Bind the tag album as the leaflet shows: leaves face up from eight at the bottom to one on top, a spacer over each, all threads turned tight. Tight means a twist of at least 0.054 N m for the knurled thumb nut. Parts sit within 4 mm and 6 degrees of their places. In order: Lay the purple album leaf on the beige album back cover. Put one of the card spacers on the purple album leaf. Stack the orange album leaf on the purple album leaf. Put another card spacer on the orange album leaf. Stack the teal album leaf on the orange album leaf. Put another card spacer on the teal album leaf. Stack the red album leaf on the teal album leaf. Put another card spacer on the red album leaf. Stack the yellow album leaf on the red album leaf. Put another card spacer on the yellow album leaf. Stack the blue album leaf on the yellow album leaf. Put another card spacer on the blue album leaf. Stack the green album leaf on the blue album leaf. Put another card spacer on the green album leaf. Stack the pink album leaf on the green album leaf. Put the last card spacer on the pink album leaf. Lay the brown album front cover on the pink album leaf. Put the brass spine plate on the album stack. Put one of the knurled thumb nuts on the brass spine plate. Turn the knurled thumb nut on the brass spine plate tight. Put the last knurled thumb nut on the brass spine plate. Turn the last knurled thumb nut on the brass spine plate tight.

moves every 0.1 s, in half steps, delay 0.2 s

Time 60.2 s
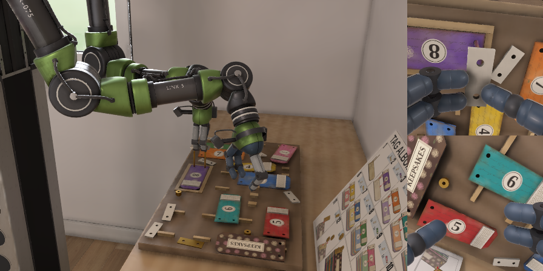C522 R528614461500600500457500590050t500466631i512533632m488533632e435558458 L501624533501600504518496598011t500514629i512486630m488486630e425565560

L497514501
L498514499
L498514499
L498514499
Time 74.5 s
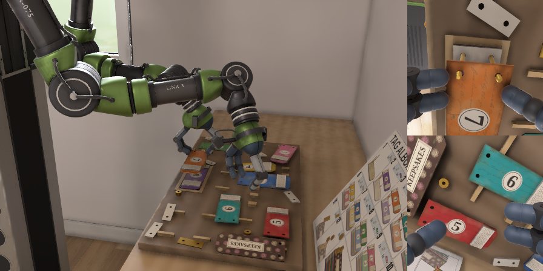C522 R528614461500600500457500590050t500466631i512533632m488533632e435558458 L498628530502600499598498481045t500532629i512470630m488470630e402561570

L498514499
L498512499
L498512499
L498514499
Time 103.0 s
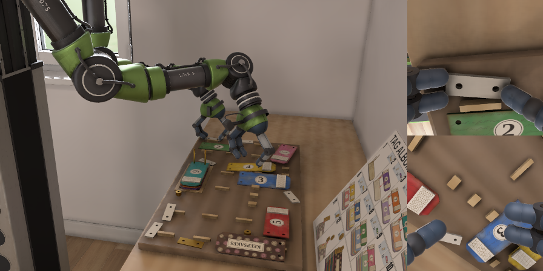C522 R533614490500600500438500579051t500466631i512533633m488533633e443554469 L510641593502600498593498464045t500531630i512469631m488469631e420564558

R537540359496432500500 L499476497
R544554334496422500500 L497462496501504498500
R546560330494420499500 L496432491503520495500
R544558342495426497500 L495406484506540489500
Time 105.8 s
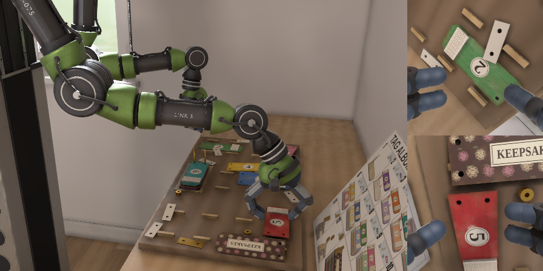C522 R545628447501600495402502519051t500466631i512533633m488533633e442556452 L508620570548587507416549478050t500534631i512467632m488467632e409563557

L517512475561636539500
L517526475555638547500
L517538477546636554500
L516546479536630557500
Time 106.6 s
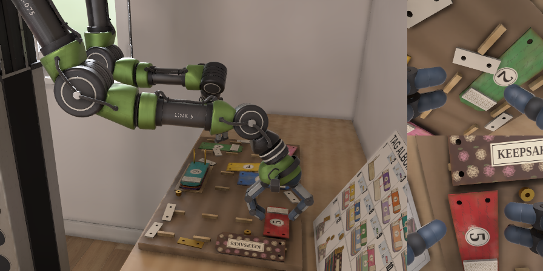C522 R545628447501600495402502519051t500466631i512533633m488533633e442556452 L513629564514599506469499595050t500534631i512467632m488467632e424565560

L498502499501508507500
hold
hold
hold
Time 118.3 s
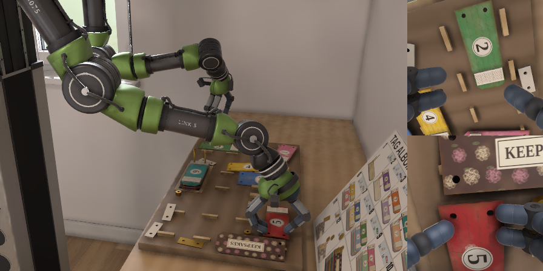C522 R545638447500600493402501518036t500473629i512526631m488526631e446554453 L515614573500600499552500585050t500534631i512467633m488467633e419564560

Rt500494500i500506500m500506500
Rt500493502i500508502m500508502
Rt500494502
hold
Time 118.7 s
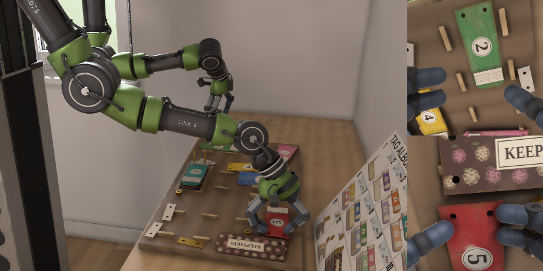C522 R545638447500600493402501518038t500472629i512527631m488527631e446554453 L515614573501600500552500586050t500534631i512467633m488467633e420564560

Rm500501500
hold
R497494501
R497486501
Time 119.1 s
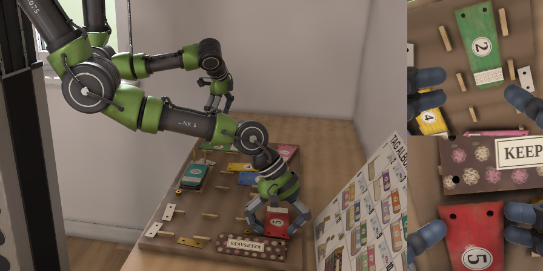C522 R545638447500600493402501518050t500466631i512533632m488533632e446554453 L515614573501600500552500585050t500534631i512467633m488467633e420564560

R497474501
R498456504
R498444504
R498446504
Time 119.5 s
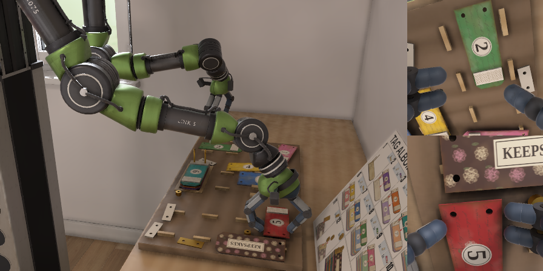C522 R545636447500600493402501518050t500466631i512533632m488533632e445555453 L515614573501600500552500585050t500534631i512467633m488467633e420564560

R498458504
R499474502
hold
hold
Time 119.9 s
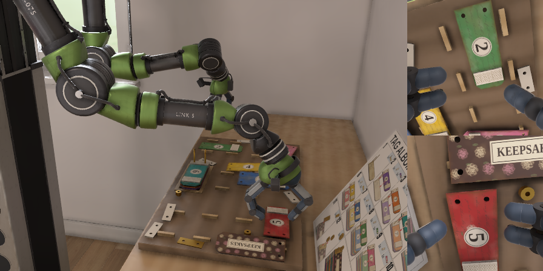C522 R545629448500600493402501518050t500466631i512533632m488533632e443556453 L515614573501600500552500585050t500534631i512467633m488467633e420564560

hold
hold
R498504504
R499510506
R499524511500498500500
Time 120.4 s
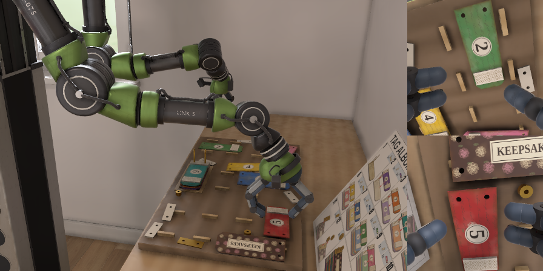C522 R545628448500600493402501518050t500466631i512533632m488533632e443556453 L515614573501600500552500585050t500534631i512467633m488467633e420564560

R500536509
R499546506
R499550502
R498540499
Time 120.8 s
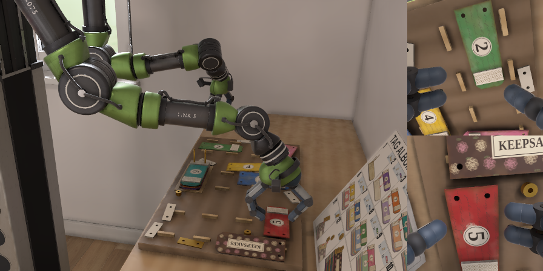C522 R545632449500600493402501517050t500466631i512533632m488533632e444555453 L515614573501600500552500585050t500534631i512467633m488467633e420564560

R499528497
hold
hold
R497502501
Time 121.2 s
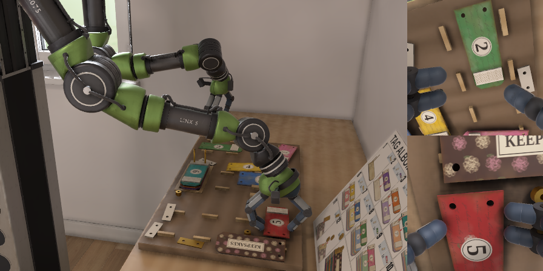C522 R546638449500600493401501517050t500466631i512533632m488533632e446554453 L515614573501600500552500585050t500534631i512467633m488467633e420564560

Rt500504498i500496498m500496498
Rt500505498i500495498m500495498
hold
R498498499t500501500i500499500m500499500
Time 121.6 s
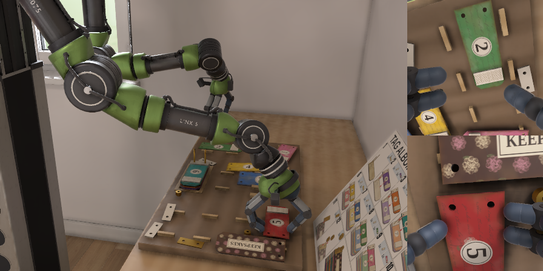C522 R546638449500600493402501517047t500468630i512532631m488531631e447554453 L515614573501600500552500585050t500534631i512467633m488467633e419564560

Rt500504498i500498499m500498499
Rt500507497i500495498m500495498
Rt500509496i500494498m500494498
hold
Ri500493498
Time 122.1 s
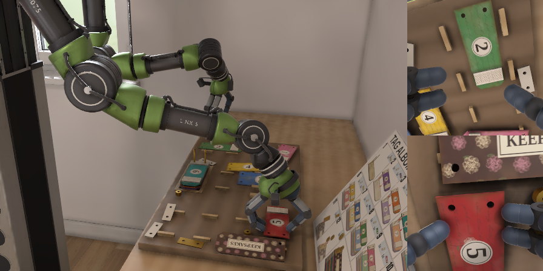C522 R546638449500600493402501517045t500469630i512531631m488531631e447554453 L515614573501600500552500585050t500534631i512467633m488467633e420564560

Rm500493498
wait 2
Rt500512495i500490497m500490497
R498496499t500515493i500488496m500488496
R498492499t500516493
R497488501
R497478501499500497500
R495464502500502496500
R490436511500512487500
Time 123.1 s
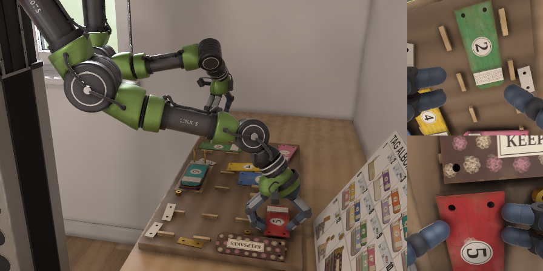C522 R546638449500600493402501517045t500469629i512531631m488531631e446554453 L515614573501600500552500585050t500534631i512467633m488467633e420564560

R482414522504526479500
R468412544509550471500
R455426564515574467500
R445452580521592468500
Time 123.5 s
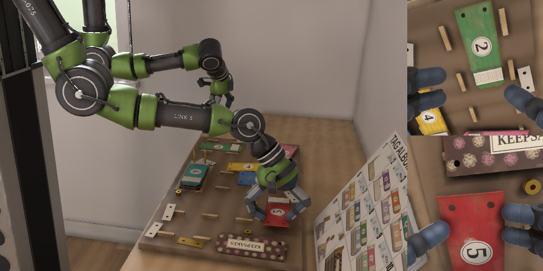C522 R545630451505600493403506522045t500469629i512531631m488531631e440557454 L515614573501600500552500585050t500534631i512467633m488467633e420564560

R442474589529604470500
R440488593534608475500
R439494595538610479500
R439496595541610486500
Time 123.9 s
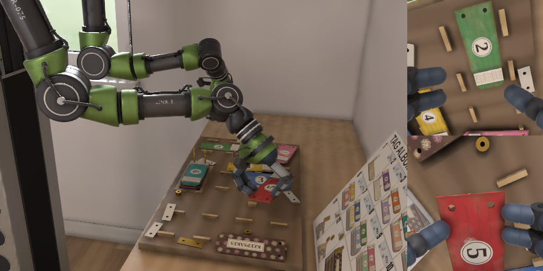C522 R538621462519598498423516561045t500469629i512531631m488531631e429561457 L515614573501600500552500585050t500534631i512467633m488467633e420564560

R439498595546610490500
R438498596547610495500
R437500595549608501500
R437498595551608506500
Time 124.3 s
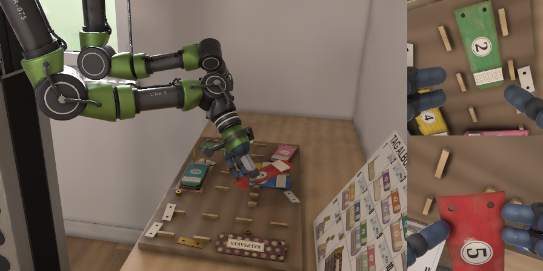C522 R529620477530595505471504596045t500469629i512531631m488531631e427561461 L515614573501600500552500585050t500534631i512467633m488467633e420564560

R437500595553606510500
R437500595555604515500
R437500595556604518500
R436498597556602522500
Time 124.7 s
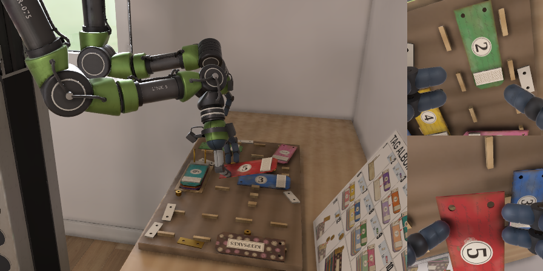C522 R520620492535593512528478593045t500469629i512531631m488531631e428560464 L515614573501600500552500585050t500534631i512467633m488467633e420564560

R437498598554602526500
R437498598549604535500
R440498597541604542500
R443498592528598551500
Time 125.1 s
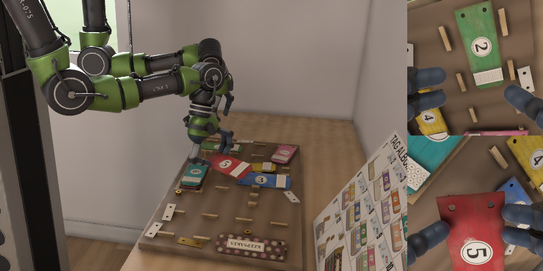C522 R511621507536591519573460555045t500469629i512531631m488531631e428560465 L515614573501600500552500585050t500534631i512467633m488467633e420564560

R449500584512590556500
R461506566495570556500
R475512548485548551500
R485510528486528536500
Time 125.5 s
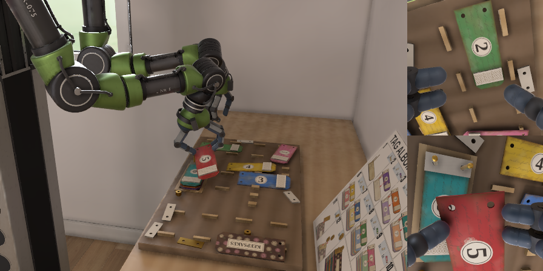C522 R502621521525595518597474502045t500469629i512531631m488531631e431559468 L515614573501600500552500585050t500534631i512467633m488467633e420564560

R493506514
hold
hold
hold
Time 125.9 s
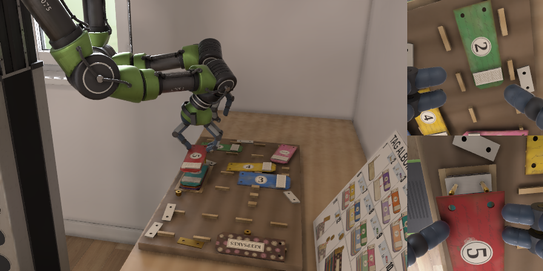C522 R499623527506600508598495482045t500469629i512531631m488531631e440554475 L516614573501600500552500585050t500534631i512467633m488467633e420564560

hold
hold
R501500503
R501502507
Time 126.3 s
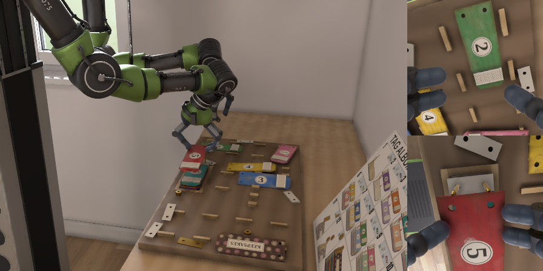C522 R499623527505600507598496481045t500469629i512531631m488531631e441553475 L515614573501600500552500585050t500534631i512467633m488467633e420564560

R500504509
R500504509
R499504506
R498506504
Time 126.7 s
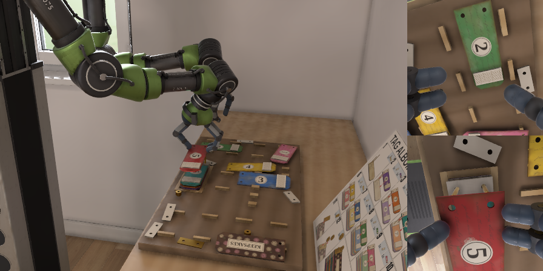C522 R499623528505600508598496481045t500469629i512531631m488531631e441553476 L515614573501600500552500585050t500534631i512467633m488467633e420564560

R497506501
R498508499t500515494i500487495m500487495
R499510497
R499510497499500502500
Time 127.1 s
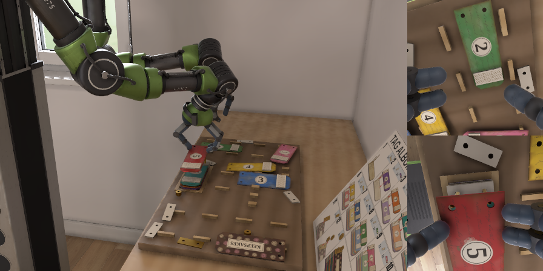C522 R499624529505600508598496481045t500469629i512531631m488531631e442552476 L515614573501600500552500585050t500534631i512467633m488467633e420564560

R498510499
R498510499497500501500
R498508499497500501500
R498508499
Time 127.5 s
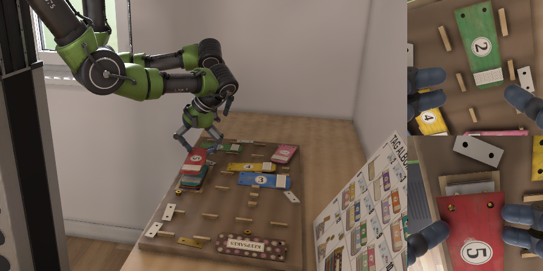C522 R499626529504600507598497481045t500469629i512531631m488531631e443552477 L515614573501600500552500585050t500534631i512467633m488467633e420564560

R498508499497500501500
R496508498
R498508499496500503500
R496510498
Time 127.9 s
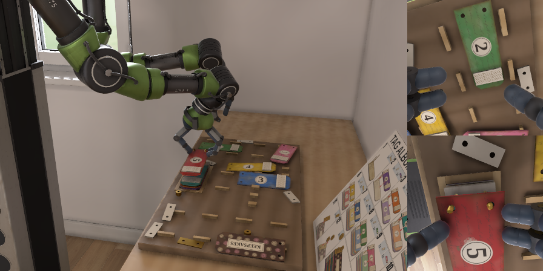C522 R499628529504600506598497481045t500469629i512531631m488531631e444551478 L515614573501600500552500585050t500534631i512467633m488467633e420564560

R498512499496500503500
R498512499496500503500
R498512499
R498512499496500503500
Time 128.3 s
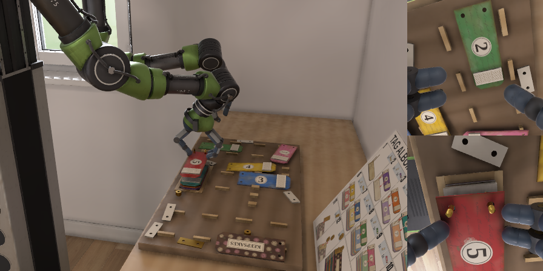C522 R499629529503600504598498481045t500469629i512531631m488531631e445550479 L515614573501600500552500585050t500534631i512467633m488467633e420564560

R498512499
R498510499496500503500
R498510499
R496512498496500503500
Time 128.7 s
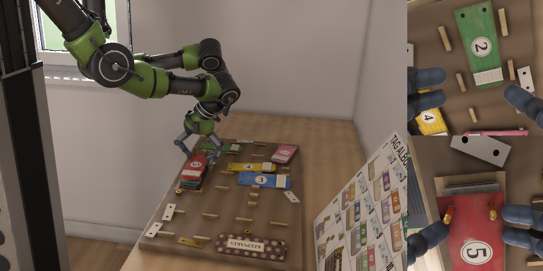C522 R499632529501600502598499481045t500469629i512531631m488531631e447548480 L515614573501600500552500585050t500534631i512467633m488467633e420564560

R496512498496500503500
R498512499496500503500
R498510499496500503500
R498512499
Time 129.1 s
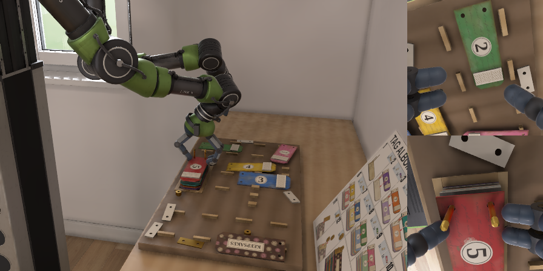C522 R499634529500600500598500481045t500469629i512531631m488531631e449547482 L515614573501600500552500585050t500534631i512467633m488467633e420564560

hold
hold
hold
hold
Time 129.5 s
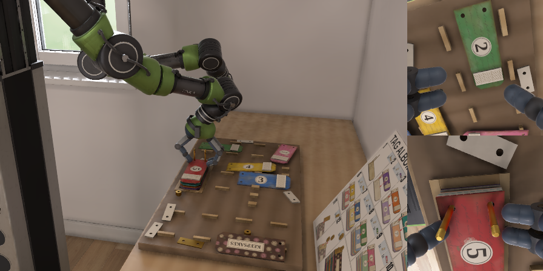C522 R500636530498600499598501481045t500469629i512531631m488531631e452544484 L515614573501600500552500585050t500534631i512467633m488467633e420564560

hold
R498500499t500509496i500492497m500492497 L491498509
Rt500502500i500499500m500499500 L484498521500498500500
Rt500499500i500501500m500501500 L466498552500496500500
R498496499t500497501i500503502m500503502 L448498583500494500500
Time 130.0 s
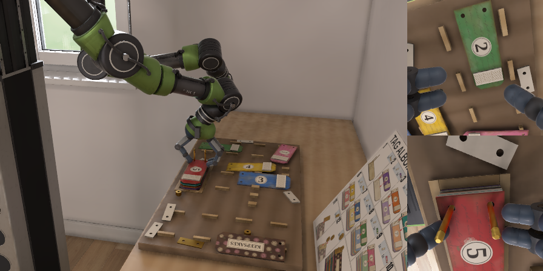C522 R500636530498600499598501481045t500469629i512531631m488531631e452544484 L515614573501600500552500585050t500534631i512467633m488467633e419564560

R498494499t500496503i500504504m500504504 L427498618500492500500
R498488499 L414498638500490500500
R496478498 L412498642502490501500
R496464498501500498500t500499501 L419498629502490501500
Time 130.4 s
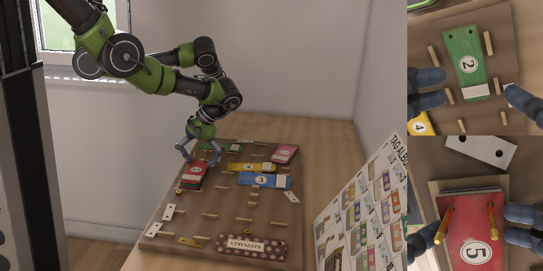C522 R500636530498600499598501481050t500466631i512533633m488533633e452544484 L509614584500600499550501587050t500534631i512467633m488467633e414564559

R496444498507500490500 L437498598
R497426496515498481500t500501500 L457498565
R495432497520490474500t500503499i500498500m500498500 L474498536503498499500
R495448497520478470500t500501499i500498498m500498498
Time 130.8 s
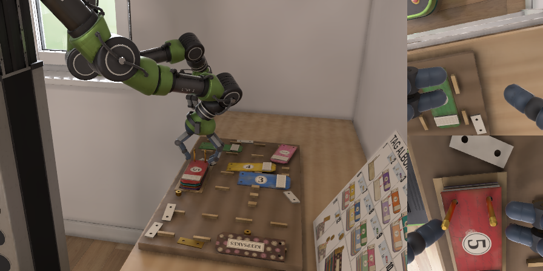C522 R500631530500600500598500481054t500464633i512535635m488535635e449547482 L497614605500600499545501589050t500534631i512467633m488467633e410563554

R495472502518456466500t500503499i500498499m500498499
R498488508514436460500t500505498i500496499m500496499
R500496513505418460500t500499500i500500499m500500499
R502498517494406463500t500498500m500501499
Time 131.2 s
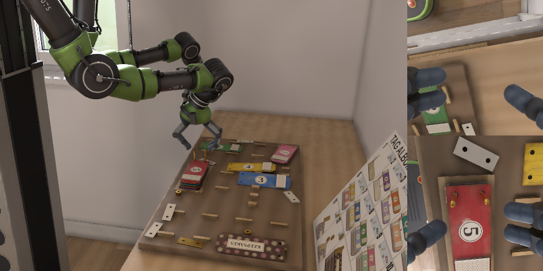C522 R500622530514598511599487490050t500466632i512533634m488533634e438555475 L494614609500600499545500590050t500534631i512467633m488467633e410563552

R503498520486398466500i500502499
R503498520478396468500
R502498522473394474500
R505498521466394482500
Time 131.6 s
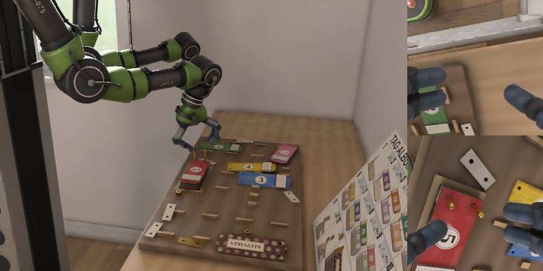C522 R501622533526594521588468535049t500466631i512533633m488533633e433556475 L494614609500600500544500590050t500534631i512467633m488467633e410563552

R506498523460394495500
R506496523454392505500
R508496524450392519500
R508496524448392531500
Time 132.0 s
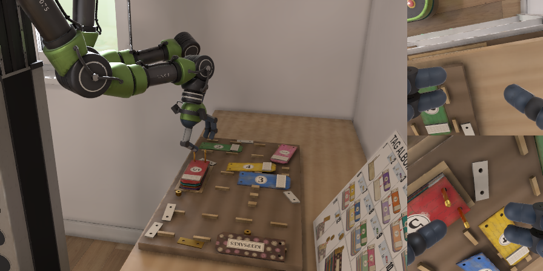C522 R502622536525595521551469581050t500466631i512533632m488533633e434554480 L494614609500600500544500590050t500534631i512467633m488467633e410563552

R507496522454392528500
R505494521468392517500
R502498517483390507500
R502500517492390503500
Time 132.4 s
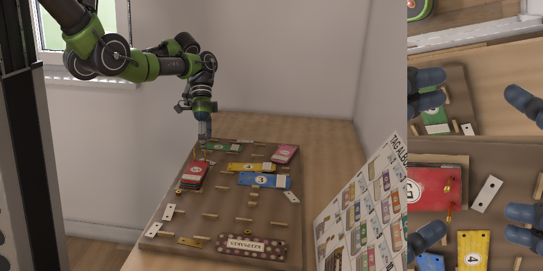C522 R503622540505600504498496600050t500466631i512533632m488533633e443544494 L494614609500600500544500590050t500534631i512467633m488467633e410563552

R502516514496398500500
R503534515498410499500
R502546513498430499500
R500546509500452500500
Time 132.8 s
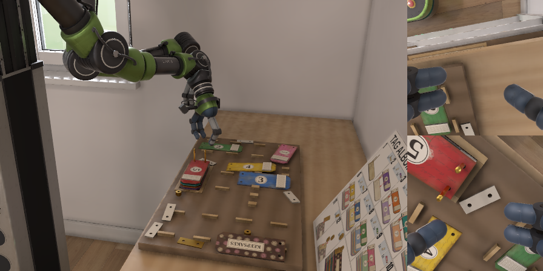C522 R504623543501600497439503579050t500466631i512533632m488533633e438546494 L494614609500600500544500590050t500534631i512467633m488467633e410563552

R500534504501472498500
hold
hold
hold
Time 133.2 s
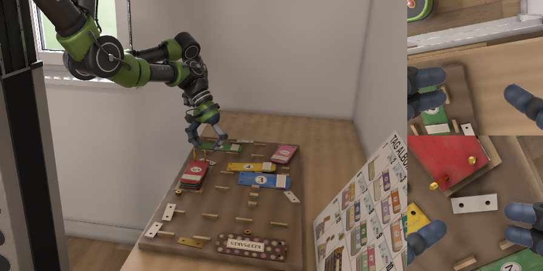C522 R505630545501600497421503561050t500466631i512533632m488533633e437547494 L494614609500600500544500590050t500534631i512467633m488467633e410563552

hold
hold
R498502499502500501500
R500510500504502502500
